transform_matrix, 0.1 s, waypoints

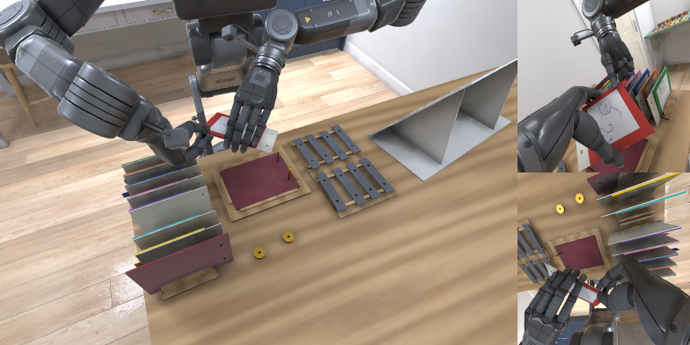R 463 -151 180, -62 70 -35, 23 -26 -94, 0, tips 14 39 124, 23 53 126, 6 53 125, -10 43 56, -22 42 51. L 448 -80 149, 21 -34 -92, -81 46 -36, 96, tips 15 21 119, 21 -112 121, 4 -109 124, -13 -108 121, -29 -105 102. Base. Camera 870 -165 556, -59 18 -79, 30 96 0
right matrix: 0.751 0.227 -0.619 0.463 0.660 -0.263 0.704 -0.151 -0.003 -0.938 -0.347 0.180; gripper: 0.000; thumb: 0.014 0.039 0.124; index: 0.023 0.053 0.126; middle: 0.006 0.053 0.125; ring: -0.010 0.043 0.056; little: -0.022 0.042 0.051
left matrix: -0.547 -0.810 0.211 0.448 -0.818 0.464 -0.339 -0.080 0.177 -0.358 -0.917 0.149; gripper: 0.096; thumb: 0.015 0.021 0.119; index: 0.021 -0.112 0.121; middle: 0.004 -0.109 0.124; ring: -0.013 -0.108 0.121; little: -0.029 -0.105 0.102
base: 0.000 0.000 0.000

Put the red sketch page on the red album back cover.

right matrix: 0.751 0.227 -0.620 0.463 0.660 -0.262 0.704 -0.150 -0.003 -0.938 -0.347 0.181; thumb: 0.016 0.062 0.114; index: 0.020 0.040 0.120; middle: 0.005 0.045 0.121
left matrix: -0.547 -0.811 0.208 0.448 -0.819 0.467 -0.333 -0.079 0.173 -0.353 -0.920 0.148; thumb: 0.015 0.010 0.121; index: 0.020 -0.101 0.125; middle: 0.004 -0.107 0.123; ring: -0.013 -0.108 0.120; little: -0.028 -0.103 0.103
base: 0.000 0.000 0.001
